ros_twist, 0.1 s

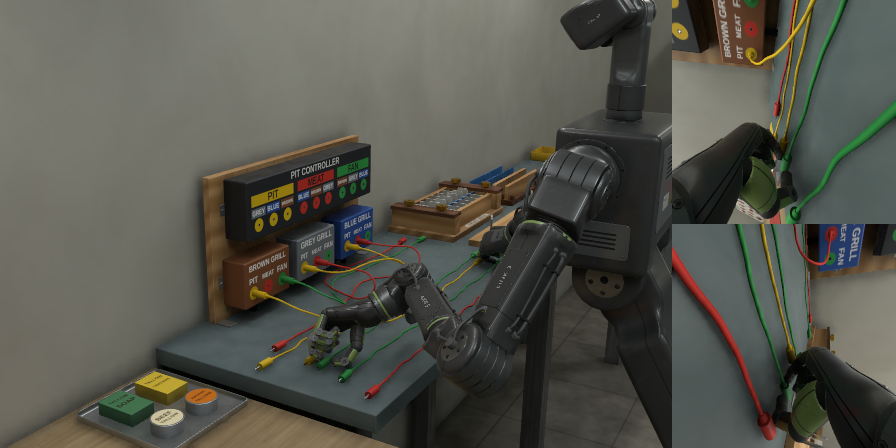R 360 -385 2, 1 -69 -72, 100 2 0, 8, tips 17 31 106, 18 64 108, 7 44 74, -10 40 66, -21 39 59. L 429 338 8, 6 71 -71, -99 -3 -11, 8, tips 18 -30 106, 18 -63 108, 6 -43 74, -10 -40 66, -21 -39 59. Base. Camera -276 1438 653, 50 -82 -28, -85 -52 0

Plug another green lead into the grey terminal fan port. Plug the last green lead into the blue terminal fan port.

right_twist: {linear: {x: 0.005, y: 0.004, z: -0.001}, angular: {x: 0.00, y: 0.00, z: 0.00}}
right_gripper: {position: 0.009}
right_thumb: {thumb_x: 0.000, thumb_y: 0.000, thumb_z: 0.000}
right_index: {index_x: 0.000, index_y: 0.000, index_z: 0.000}
right_middle: {middle_x: 0.000, middle_y: 0.000, middle_z: 0.000}
right_ring: {ring_x: 0.000, ring_y: 0.000, ring_z: 0.000}
right_little: {little_x: 0.000, little_y: 0.000, little_z: 0.000}
left_twist: {linear: {x: 0.008, y: -0.005, z: 0.007}, angular: {x: 0.04, y: -0.35, z: 0.02}}
left_gripper: {position: 0.008}
left_thumb: {thumb_x: 0.000, thumb_y: 0.000, thumb_z: 0.000}
left_index: {index_x: 0.000, index_y: 0.000, index_z: 0.000}
left_middle: {middle_x: 0.000, middle_y: 0.000, middle_z: 0.000}
left_ring: {ring_x: 0.000, ring_y: 0.000, ring_z: 0.000}
left_little: {little_x: 0.000, little_y: 0.000, little_z: 0.000}
cmd_vel: {linear: {x: 0.000, y: 0.000}, angular: {z: 0.00}}
